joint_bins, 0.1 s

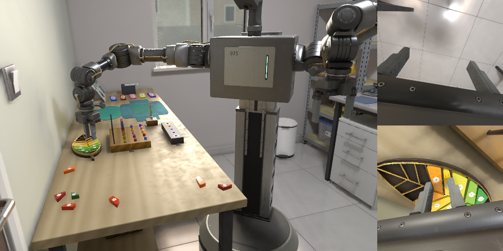R joints 101 74 -121 74 -72 8 91, 418 -669 44, 0 0 -100, 2 100 0, 29. L joints 140 49 -129 135 -69 23 -149, 384 330 238, 0 0 -100, -66 75 0, 110. Torso joints 701. Base. Camera 1340 286 515, -85 -41 -33, -42 91 -3

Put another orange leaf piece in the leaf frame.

132 122 124 139 129 127 145 92 128 128 128 127 128 128 127 255 128 128 128 128
